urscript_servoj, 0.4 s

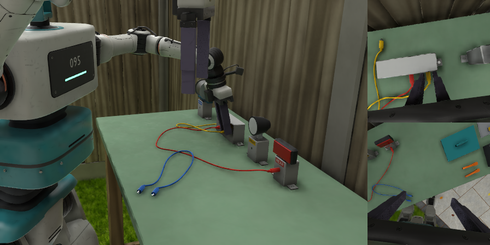R joints 134 14 -105 76 -48 98 -121, 437 -54 1181, 0 0 -100, 0 -100 0, 128. L joints 84 83 -90 106 76 -76 57, 444 481 888, 21 13 -97, 52 -85 0, 23. Torso joints 352. Base. Camera 582 -801 1350, -21 92 -32, 97 22 1
servoj([2.3435, 0.2523, -1.8393, 1.3332, -0.8388, 1.7073, -2.1119]) # right
rq_move(0) # right
servoj([1.4645, 1.4457, -1.5746, 1.8473, 1.3182, -1.3311, 0.9879]) # left
rq_move(209) # left
set_torso([0.352])
set_base([0.000, 0.000, 0.0000])

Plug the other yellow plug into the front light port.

servoj([2.3438, 0.2530, -1.8392, 1.3344, -0.8388, 1.7069, -2.1114]) # right
servoj([1.4725, 1.4512, -1.5656, 1.8545, 1.3254, -1.3471, 0.9851]) # left
rq_move(194) # left
set_base([0.000, 0.000, -0.0001])
